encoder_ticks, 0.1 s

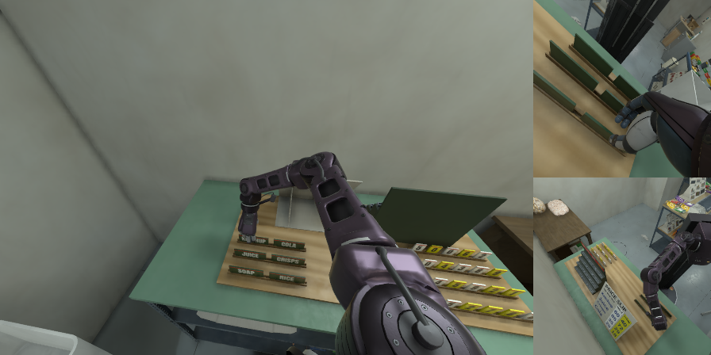R joints 86 43 -121 73 124 -66 -119, 468 -246 89, 15 -15 -98, -69 70 -21, 18, tips 13 24 104, 20 55 105, 5 55 105, -8 34 56, -18 33 50. Torso joints 790. Base. Camera 121 -53 683, 63 -46 -63, -59 -81 0
3021,2541,666,2880,3455,1301,693,18,13,24,104,20,55,105,5,55,105,-8,34,56,-18,33,50,790,0,0,2048

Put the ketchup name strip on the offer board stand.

3012,2532,668,2870,3452,1304,688,18,13,24,105,20,55,105,5,54,105,-8,34,56,-18,33,50,790,0,0,2048
